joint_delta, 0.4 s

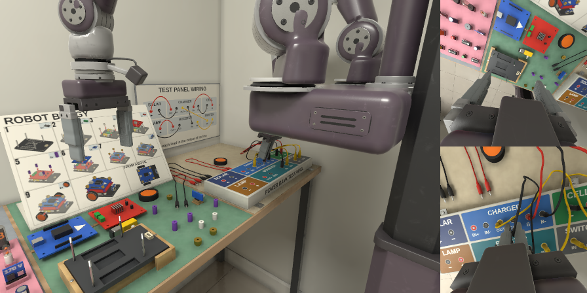R joints -2 22 67 100 -1 -25 1, 340 -176 82, 29 2 -96, 4 -100 0, 10. L joints 41 10 41 103 0 27 -23, 309 401 233, 1 0 -100, 30 -95 0, 94. Torso joints 828. Base. Camera -158 550 358, 68 -68 -27, -70 -71 1

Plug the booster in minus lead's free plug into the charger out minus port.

R497514482475504524498491
